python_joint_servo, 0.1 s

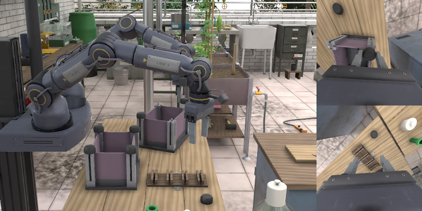R joints 17 52 3 42 -22 81 23, 618 -419 206, 0 0 -100, -59 -81 0, 66. L joints -3 56 17 62 -36 73 -84, 608 119 174, -1 0 -100, 93 -36 -1, 39. Torso joints 581. Base. Camera 486 -1600 673, 0 96 -29, 100 0 0
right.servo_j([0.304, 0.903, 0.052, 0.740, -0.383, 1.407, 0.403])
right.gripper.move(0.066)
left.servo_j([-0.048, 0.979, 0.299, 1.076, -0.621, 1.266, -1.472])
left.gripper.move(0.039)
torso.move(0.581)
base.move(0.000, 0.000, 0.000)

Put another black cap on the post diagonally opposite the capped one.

left.servo_j([-0.048, 0.998, 0.296, 1.046, -0.625, 1.268, -1.482])
left.gripper.move(0.000)
